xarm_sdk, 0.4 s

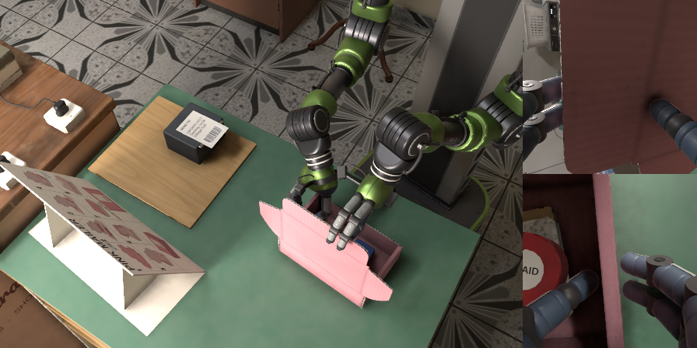R 566 -40 841, 42 3 -91, 7 -100 0, 17, tips 0 -17 146, 12 16 147, -12 17 147. L 654 118 1044, 90 7 -42, -42 -3 -91, 59, tips 0 39 145, 12 -38 147, -12 -37 146. Base. Camera 1075 354 1989, -38 -40 -83, -68 73 -4
right.set_servo_cartesian([566.1, -39.6, 841.0, 179.8, -24.9, 4.1])
right.set_gripper_position(112)
right.move_thumb(0.0, -17.2, 145.7)
right.move_index(11.5, 16.4, 147.0)
right.move_middle(-11.5, 16.6, 147.1)
left.set_servo_cartesian([653.8, 118.4, 1043.7, -114.9, 0.2, -85.9])
left.set_gripper_position(400)
left.move_thumb(0.0, 38.8, 145.2)
left.move_index(11.5, -37.7, 146.6)
left.move_middle(-11.5, -37.4, 146.5)
base.move(0.0, 0.0, 0.0)

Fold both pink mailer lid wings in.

right.set_servo_cartesian([566.0, -40.1, 838.4, 179.8, -24.9, 4.1])
right.set_gripper_position(0)
right.move_thumb(0.0, -9.4, 145.7)
right.move_index(11.5, 10.0, 146.7)
right.move_middle(-11.5, 10.0, 146.8)
left.set_servo_cartesian([639.4, 116.8, 1030.0, -100.8, 0.2, -86.2])
left.set_gripper_position(403)
left.move_thumb(0.0, 38.6, 145.2)
left.move_index(11.5, -37.5, 146.7)
left.move_middle(-11.5, -37.3, 146.5)
base.move(-0.2, -0.1, 0.0)
